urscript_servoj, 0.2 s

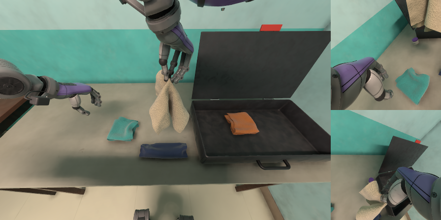R joints 147 16 -101 100 99 -101 128, 461 -15 334, -12 13 -98, 64 -75 -18, 0, tips 16 35 124, 21 49 125, 3 45 125, -12 47 122. L joints 79 83 -55 122 77 -55 15, 459 292 193, 1 0 -100, -91 42 -1, 36, tips 15 -22 124, 21 -72 125, 4 -73 125, -13 -73 121. Torso joints 439. Base. Head 0 49. Camera 162 -1 519, 66 0 -75, 0 -100 0
servoj([2.5644, 0.2737, -1.7620, 1.7398, 1.7318, -1.7615, 2.2360]) # right
rq_move(255) # right
set_thumb([0.016, 0.035, 0.124]) # right
set_index([0.021, 0.049, 0.125]) # right
set_middle([0.003, 0.045, 0.125]) # right
set_ring([-0.012, 0.047, 0.122]) # right
servoj([1.3732, 1.4566, -0.9516, 2.1224, 1.3488, -0.9563, 0.2531]) # left
rq_move(160) # left
set_thumb([0.015, -0.022, 0.124]) # left
set_index([0.021, -0.072, 0.125]) # left
set_middle([0.004, -0.073, 0.125]) # left
set_ring([-0.013, -0.073, 0.121]) # left
set_torso([0.439])
set_base([0.000, 0.000, 0.0000])
set_head([0.0011, 0.8518])

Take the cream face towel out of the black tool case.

servoj([2.5629, 0.2726, -1.7628, 1.7356, 1.7308, -1.7610, 2.2324]) # right
set_thumb([0.019, 0.062, 0.112]) # right
set_index([0.019, 0.032, 0.117]) # right
set_middle([0.005, 0.038, 0.121]) # right
servoj([1.3734, 1.4533, -0.9518, 2.1186, 1.3487, -0.9577, 0.2515]) # left
set_ring([-0.013, -0.073, 0.122]) # left
set_base([0.001, 0.035, 0.0001])
